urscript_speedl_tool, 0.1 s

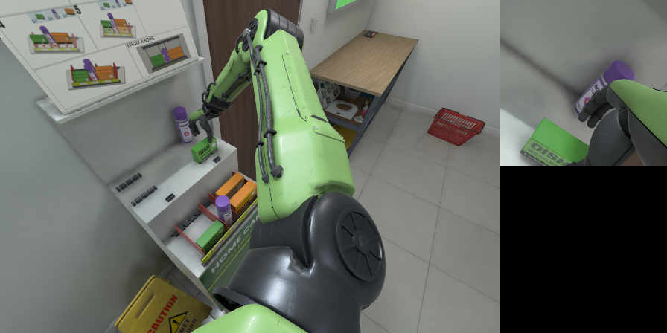R -185 517 627, 0 100 -1, -80 0 60, 58, tips 15 10 125, 24 83 126, 7 83 125, -10 41 66. Base. Head -62 48. Camera 1605, 0 74 67, 100 0 0

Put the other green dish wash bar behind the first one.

speedl(in_tool([0.007, -0.009, 0.127, 0.00, 0.00, 0.00]), a=5)
rq_move(101)
set_thumb([0.000, 0.000, 0.000])
set_index([0.000, 0.000, 0.000])
set_middle([0.000, 0.000, 0.000])
set_ring([0.000, 0.000, 0.000])
set_base([0.000, 0.000, 0.00])
set_head([0.00, 0.00])
